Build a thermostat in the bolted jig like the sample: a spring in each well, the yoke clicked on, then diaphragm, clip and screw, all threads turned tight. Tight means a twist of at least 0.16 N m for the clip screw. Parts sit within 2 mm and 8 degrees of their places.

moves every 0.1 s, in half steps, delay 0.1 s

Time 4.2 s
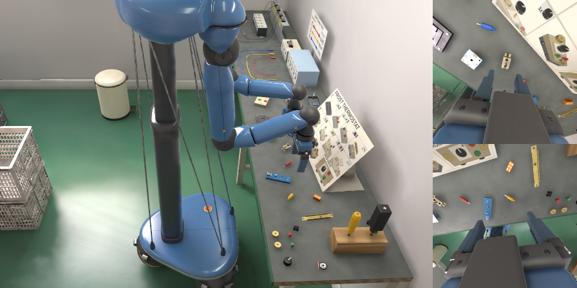C542 R595763524500600500505500400094e519728517 L602786597500600500561500421046e525726619

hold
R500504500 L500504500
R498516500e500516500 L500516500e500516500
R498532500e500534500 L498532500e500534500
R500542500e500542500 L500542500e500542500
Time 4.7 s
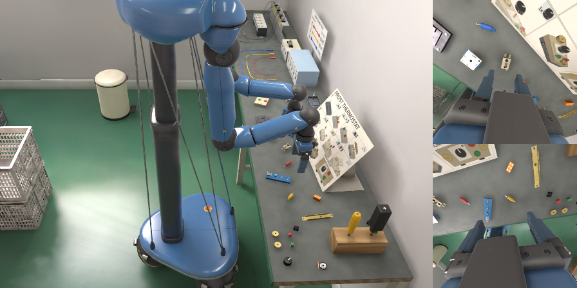C542 R596765524500600500505500400094e519729517 L602788597500600500561501421046e525727619

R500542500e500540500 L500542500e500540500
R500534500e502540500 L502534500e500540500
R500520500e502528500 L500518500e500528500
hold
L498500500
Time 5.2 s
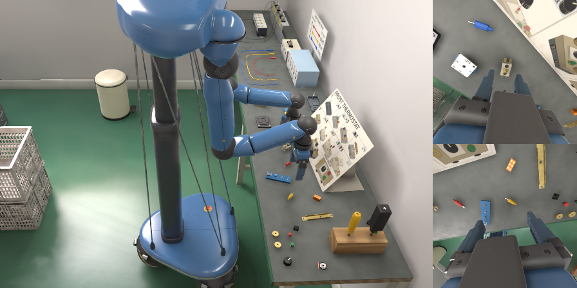C542 R596775524500600500505500400094e519740517 L602798597500600500561500421046e525738619

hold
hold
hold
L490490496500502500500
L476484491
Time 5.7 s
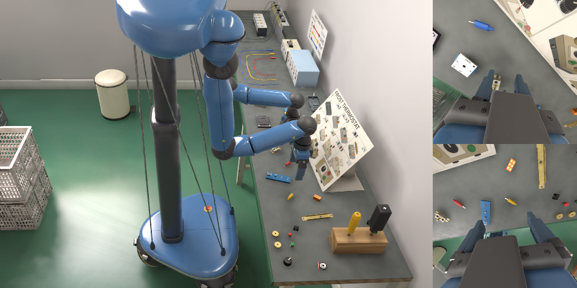C542 R596775524500600500505500400094e519740517 L602798597500600500561500421046e525738619

L453492482500506500500
L435504476500508500500
L445514482500506500500
L468520489
L488514494
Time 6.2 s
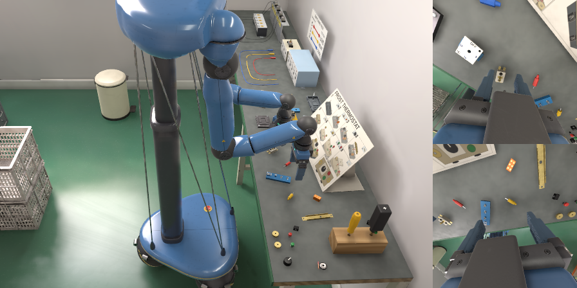C542 R596775524500600500505500400094e519740517 L590797593500600501557500418046e515739621

hold
hold
L500500500500502500500
hold
hold
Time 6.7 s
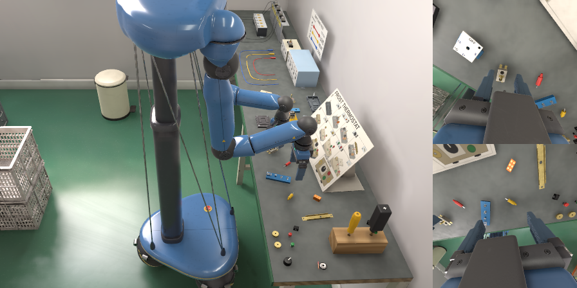C542 R596775524500600500505500400094e519740517 L589799592500600500557500418046e514739621

hold
hold
L492492498
L484488497500502500500
L480498495
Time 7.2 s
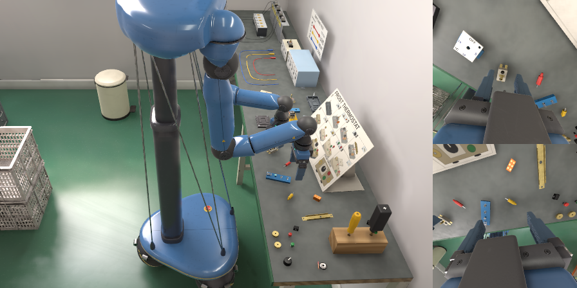C542 R596775524500600500505500400094e519740517 L588798592500600501556500417046e513740621

L482508495500502500500
L490506496
hold
hold
L500510500
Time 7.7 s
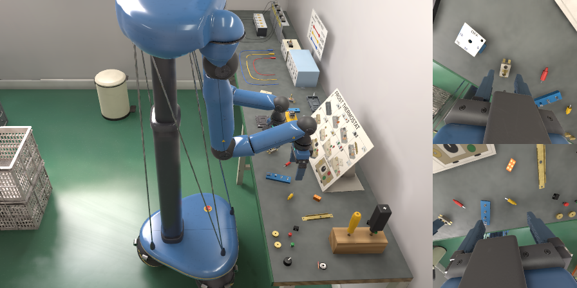C542 R596775524500600500505500400094e519740517 L584799591500600501555500417046e511740622

L498520500
L498530500
L500538500
L500534500
L500524500
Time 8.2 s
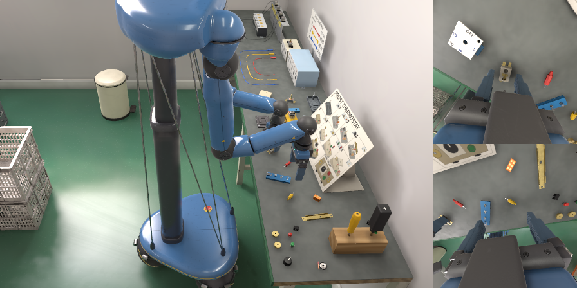C542 R596775524500600500505500400094e519740517 L584805591500600501555501417046e511740622

hold
L500502500
hold
hold
L500500500500502500460
L500500500500502500460
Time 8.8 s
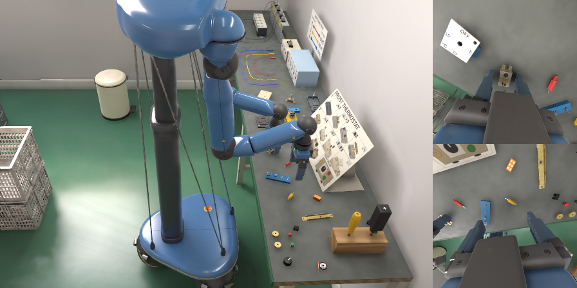C542 R596775524500600500505500400094e519740517 L584809591500600501555500417046e511740622

L500498500500500500460
L500498500500500500462
hold
hold
hold
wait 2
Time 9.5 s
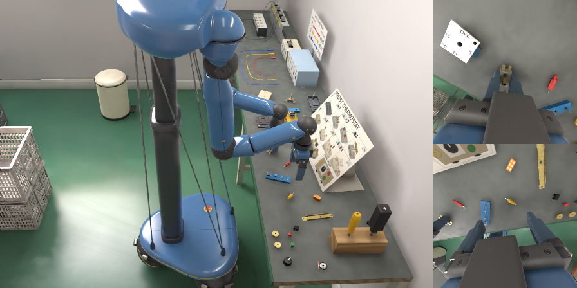C542 R596775524500600500505500400094e519740517 L584808591500600501555500416023e511740622

hold
L500486500
L500468502500498500500
L499446518500488500500
L496430542500476500500
L491432572500462500500
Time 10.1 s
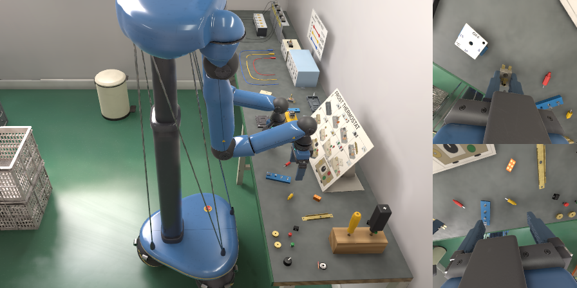C542 R596775524500600500505500400094e519740517 L584799594500600500560500420023e510740623

L490444598500448502500
L488466615500442502500
L486484621502442500500
L486502621502440500500
L486516619502440500500
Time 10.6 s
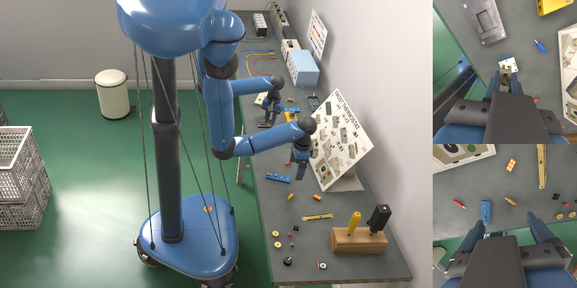C542 R596775524500600500505500400094e519740517 L581789622500600499591500458023e502740624

L488534609502444500500
L489544590502450500500
L492540562502462500500
L495528536502476500500
L499514516
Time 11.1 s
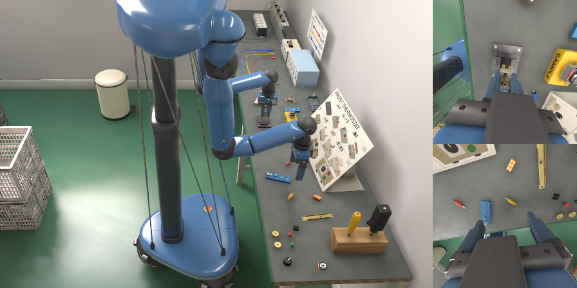C542 R596775524500600500505500400094e519740517 L579798646500600500600500501023e502740623

hold
hold
L498504504500498500500
L498510508
L500514506
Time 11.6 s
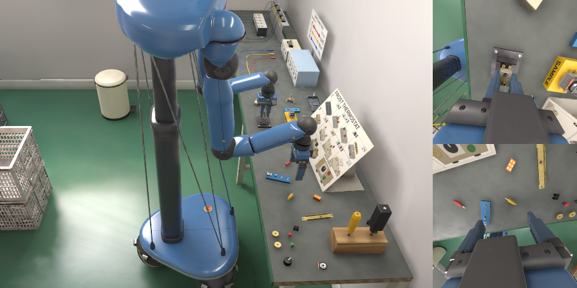C542 R596775524500600500505500400094e519740517 L579800647500600500600500505023e503740623

L500516502
L500518500
L500518500
L500516500
L500514500
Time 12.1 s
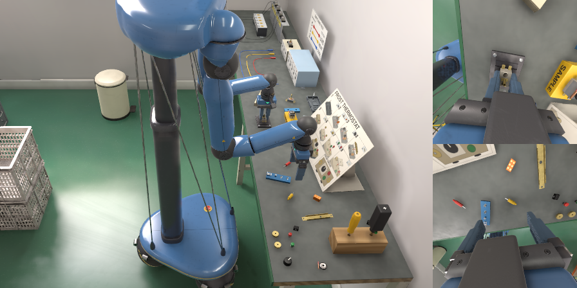C542 R596775524500600500505500400094e519740517 L579805648500600500600500505023e503740623

L500510500
hold
hold
L500500500
hold
hold
hold
L500500500500500500513
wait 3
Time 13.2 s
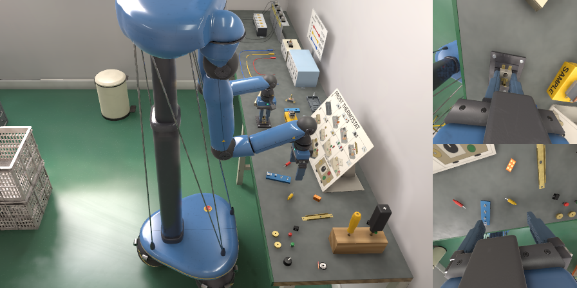C542 R596775524500600500505500400094e519740517 L579806648500600500600500505023e503740623

hold
hold
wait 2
R496502488500504500500 L500486500
R489504474500508500500 L500470496
R478508451500514500500 L501456482500508500500
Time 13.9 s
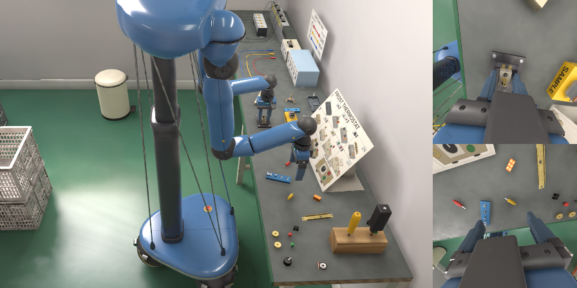C542 R595775523500600500504500400094e519740517 L579805648500600500600500505036e503740623

R471512431500518500500 L505446464500518500500
R467514423500522500500 L512448434500532500500
R467512425500522500500 L517458405500546502500
R476508443498516500500 L520472389500552502500
R487504466498510500500 L522482385498554500500
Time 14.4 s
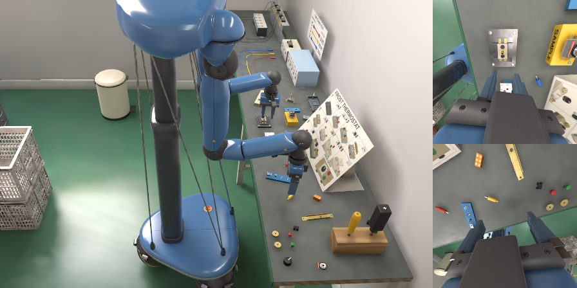C542 R588778505500600501487501401094e511740516 L581792634500600501598500481036e502740623

R495502486 L522490383498556500500
L524494383498558500500
R500498500 L522498383498558500500
L522500381498556500500
L522502381498556500500
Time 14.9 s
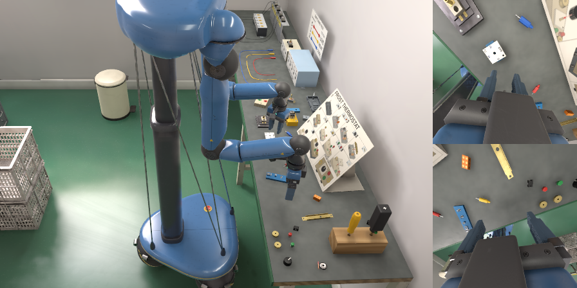C542 R586779501500600500482500402094e510740517 L587789602500600501575501433036e510740623

L524504381498558500500
L524506381498558500500
L522510381498560500500
R500500500 L522516383498560500500
L522522385498560500500
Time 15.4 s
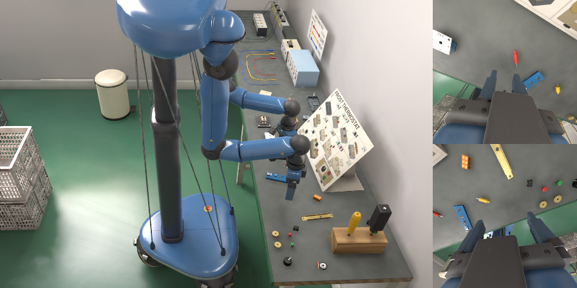C542 R586779501500600500482500402094e510740517 L592791569500600501529501404036e525737612

L520534399498558500500
L517542417498552500500
L512536444498538500500
L507526466498524500500
L503514486
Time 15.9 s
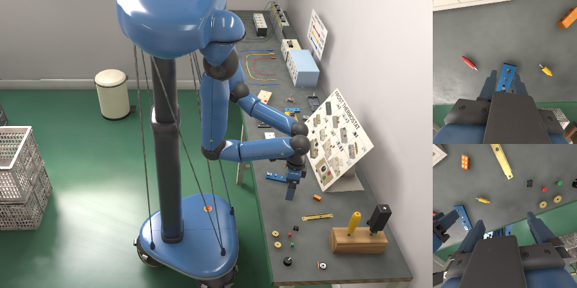C542 R586779501500600500482500402094e510740517 L596800544499600501480500402036e537730597

hold
L500500500500500498500
L500500500
L500500500500500500500
L500500500500500500488
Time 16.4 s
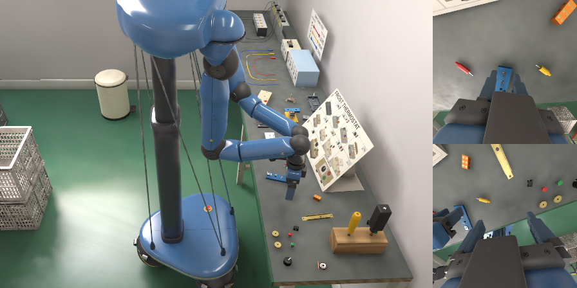C542 R586779501500600500482500402094e510740517 L597801542500600500475500403036e538729595

L500508500
L502516500
L502520500
L502518500
L502512500
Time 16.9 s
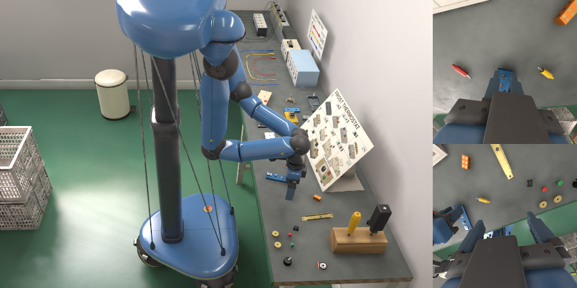C542 R586779501500600500482500402094e510740517 L597805542500600500475500403024e539729595

hold
hold
hold
L498498500500500500484
hold
L500500500
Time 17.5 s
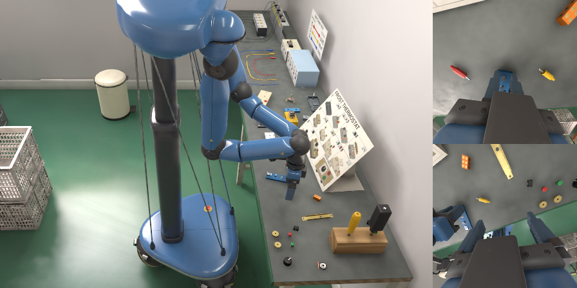C542 R586779501500600500482500402094e510740517 L597806542500600500475500403022e539728594

hold
L500500500500500500497
hold
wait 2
L500488500
L500472502
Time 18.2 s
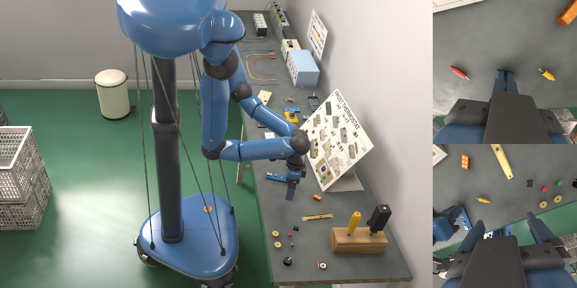C542 R586779501500600500482500402094e510740517 L597806542500600500475500403007e540728594

L497450516500506500500
L493436532500514500500
L488436560500526500500
L483444589500536502500
L480460605500540502500
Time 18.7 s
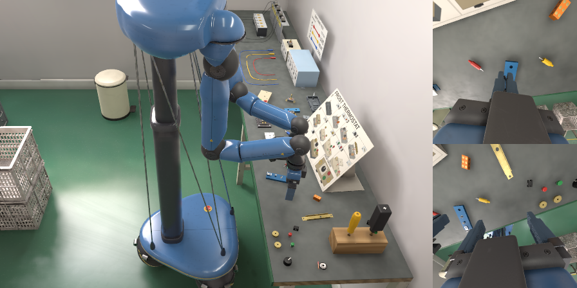C542 R586779501500600500482500402094e510740517 L596792549500600500464500407007e534733601

L478474611500542500500
L478486613502542500500
L478492615502542500500
L476496615502540500500
L476498613502540500500
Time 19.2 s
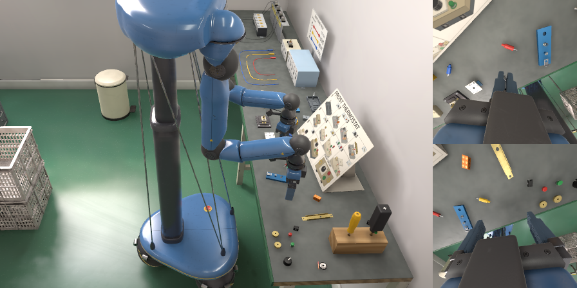C542 R586779501500600500482500402094e510740517 L591785580500600499432500427007e521738617

L478500613502540502500
L478502615502540502500
L478506615500540500500
L478508615500540500500
L478514613502538500500
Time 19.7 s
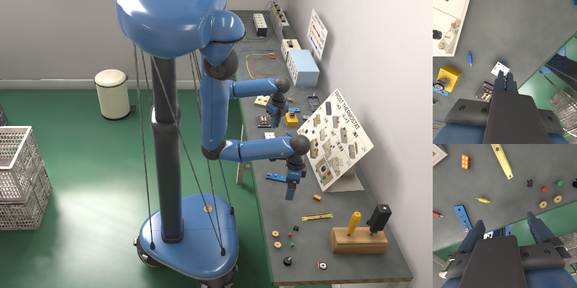C542 R586779501500600500482500402094e510740517 L585785611500600499410499457007e507740624

L478522611502538500500
L480532601502534500500
L485534585502528500500
L488528560502520500500
L493518536502514500500
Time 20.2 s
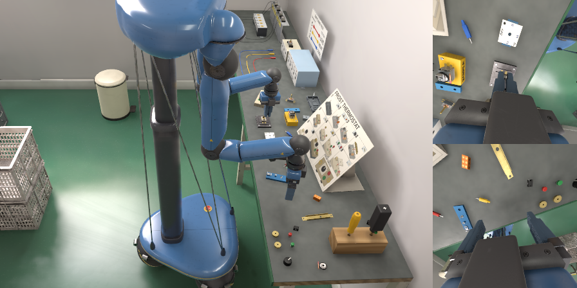C542 R586779501500600500482500402094e510740517 L580792639499600499401499489007e502740623

L497510516
hold
hold
L498502500
L498506500
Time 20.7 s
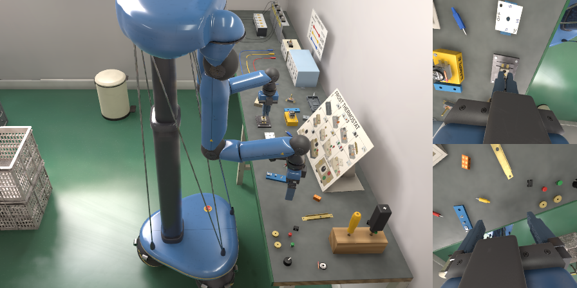C542 R586779501500600500482500402094e510740517 L579794643499600500400499495007e502740623

L500514500
L500520500
L500526500
L500528500
L500528500
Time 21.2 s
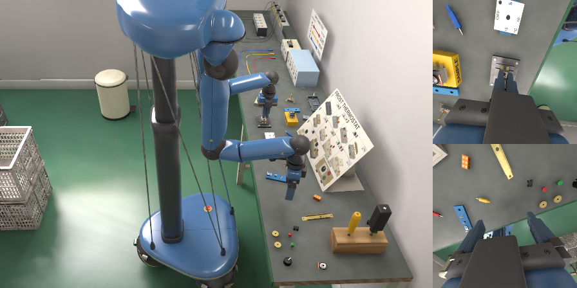C542 R586779501500600500482500402094e510740517 L579799643499600500400499495007e502740623

L500524500
L498514500
hold
hold
L500500500500500500517
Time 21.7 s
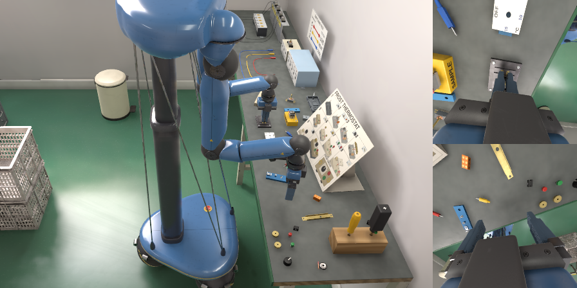C542 R586779501500600500482500402094e510740517 L579804643499600500400499495007e502740623

hold
hold
hold
hold
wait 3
L500484500
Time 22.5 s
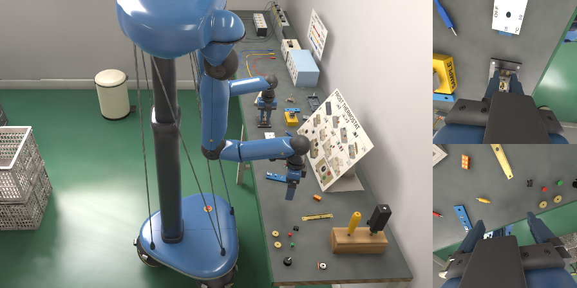C542 R586779501500600500482500402094e510740517 L579804643499600500400499495024e502740623

L502470494500498498500
L503460470500490500500
L506454440500480500500
L511458412500470500500
L514466391500462500500
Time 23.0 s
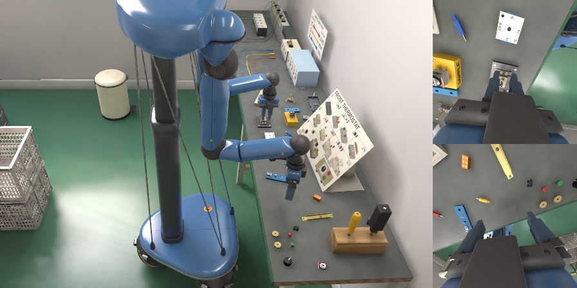C542 R586779501500600500482500402094e510740517 L580795637500600500401500487024e501740623

L516476383500460500500
L516484381498460500500
L516492379498458500500
L518498377498458500500
L516500377498458500500
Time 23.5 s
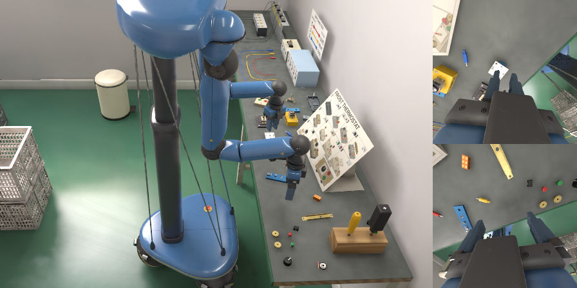C542 R586779501500600500482500402094e510740517 L583789605500600501413501451024e506740624

L516502377498458500500
L516506379498456500500
L516508379498456500500
L516514379498456500500
L516522381498456500500
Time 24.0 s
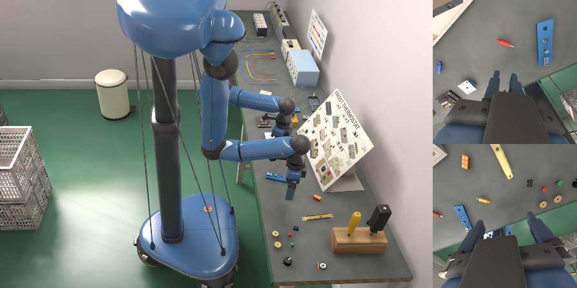C542 R586779501500600500482500402094e510740517 L587790572500600501439501421024e520738615

L514534393498456500500
L513542411498460500500
L510538440498472500500
L505526466498482500500
L501512486
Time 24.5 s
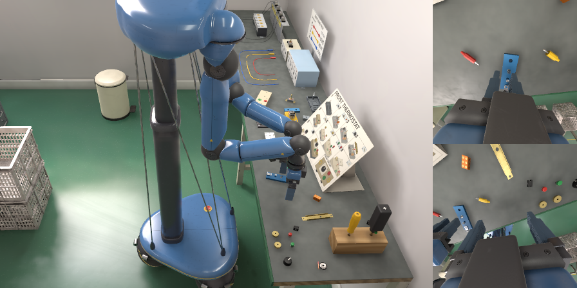C542 R586779501500600500482500402094e510740517 L590799546500600501471501404024e532733600

L502502496
hold
L500500500
L500502500
L500510500
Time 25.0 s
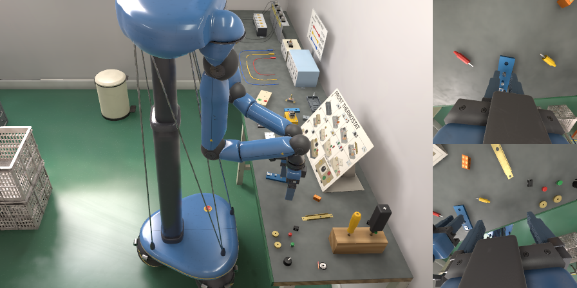C542 R586779501500600500482500402094e510740517 L590801544500600500475500403024e533732599

L500518500
L500522500
L500520500
L500512500
hold
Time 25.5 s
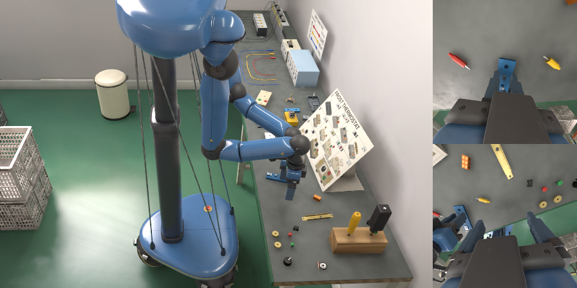C542 R586779501500600500482500402094e510740517 L590806544500600500475500403024e534732598

hold
hold
L500498500500500500483
hold
L500500500
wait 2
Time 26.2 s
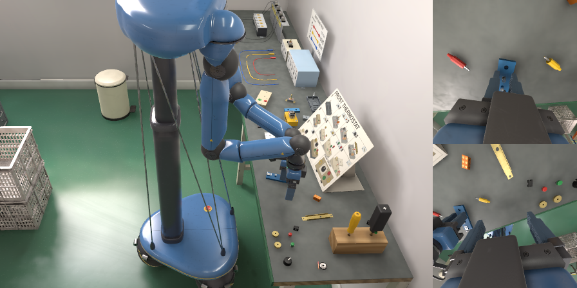C542 R586779501500600500482500402094e510740517 L591806544500600500475500403020e534732598

hold
hold
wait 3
L500484500
L498468504500498500500
L497448518500488500500
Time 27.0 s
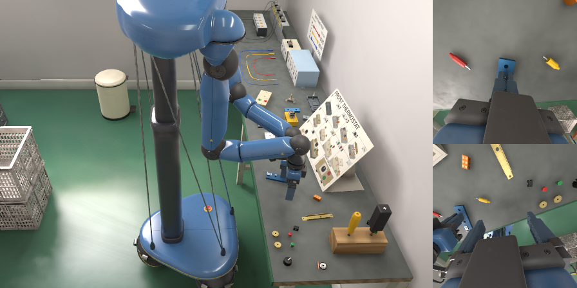C542 R586779501500600500482500402094e510740517 L591804544500600500475500403008e534732598

L495434538500474500500
L492434568500458500500
L488446597502444500500
L486462613502440500500
L486476619500440500500
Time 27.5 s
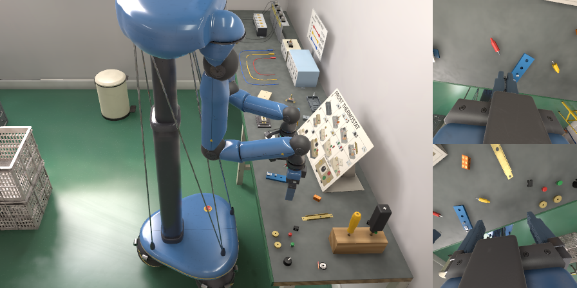C542 R586779501500600500482500402094e510740517 L589788561500600500511500401008e526736608

L486486621500440500500
L484492621502440502500
L484496621502442502500
L484498621502442500500
L486500621502442500500
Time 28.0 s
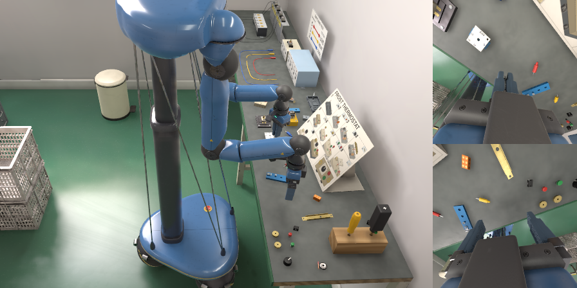C542 R586779501500600500482500402094e510740517 L585785594500600499562500422008e513740622

L486502621502444500500
L484506623502444500500
L484510623502442500500
L486514621502442500500
L488522617502444500500
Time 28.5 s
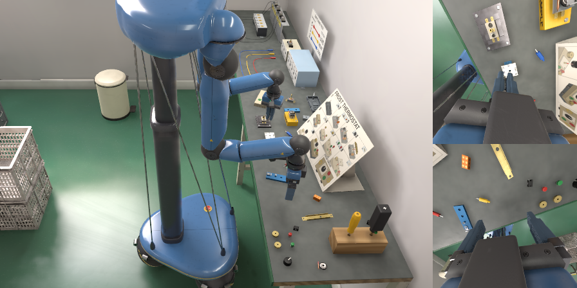C542 R586779501500600500482500402094e510740517 L581786627500600499594500465008e503740624

L488532607502450500500
L489536592502458500500
L490528566502470500500
L495518540502480500500
L499510520
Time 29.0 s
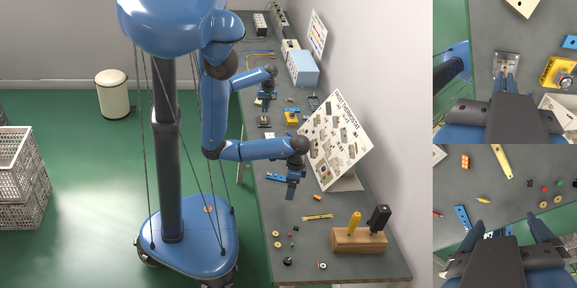C542 R586779501500600500482500402094e510740517 L578794651500600499600500503008e504740623

hold
hold
hold
hold
L502504500
L500514500
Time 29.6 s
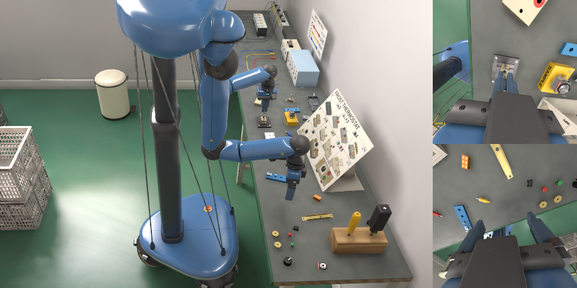C542 R586779501500600500482500402094e510740517 L578794653500600500600500505008e504740623

L500522500
L500526500
L500528500
L500528500
L500524500
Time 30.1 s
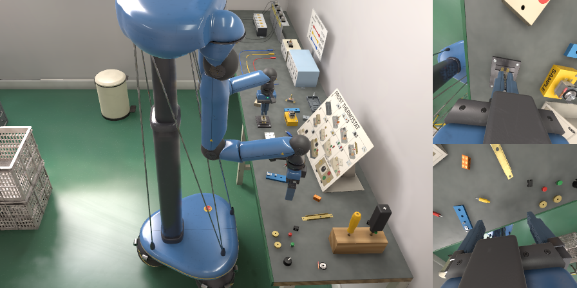C542 R586779501500600500482500402094e510740517 L579800653500600500600500505008e504740623

L500514498
hold
L498500500
hold
L500500500500500500516
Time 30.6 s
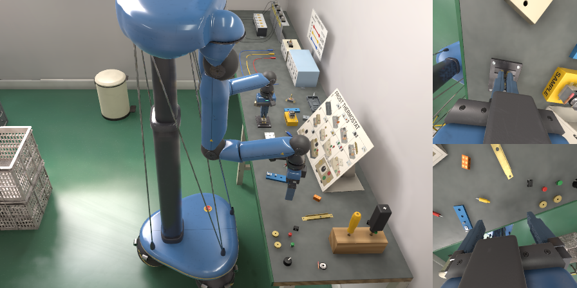C542 R586779501500600500482500402094e510740517 L579804652500600500600500505008e504740623

hold
hold
hold
hold
hold
